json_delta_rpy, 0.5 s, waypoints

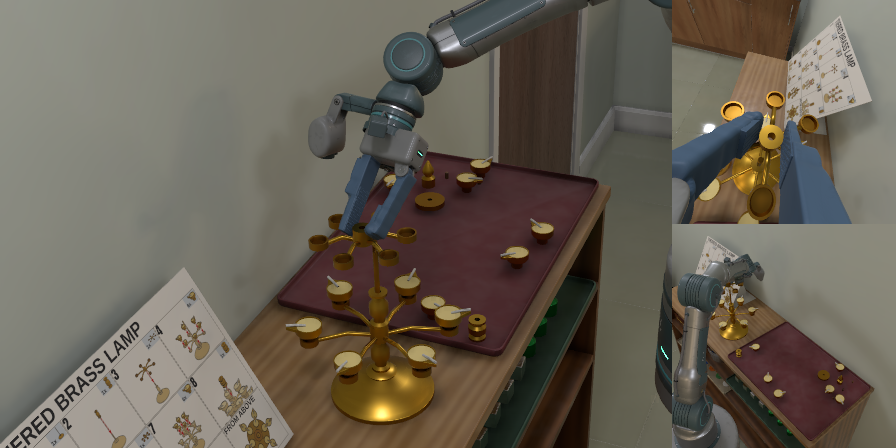R 665 263 1157, 35 62 -71, 88 -48 1, 27. Base. Camera 515 1593 1961, 11 -85 -51, -99 -9 -6

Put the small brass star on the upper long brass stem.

{"arm": {"position": {"x": -15.5, "y": -19.8, "z": -2.7}, "rotation": {"roll": 0.1, "pitch": -0.3, "yaw": 0.5}, "grip": 0.00}, "base": {"forward": 0.1, "left": 0.2, "turn_left": 0.0}}
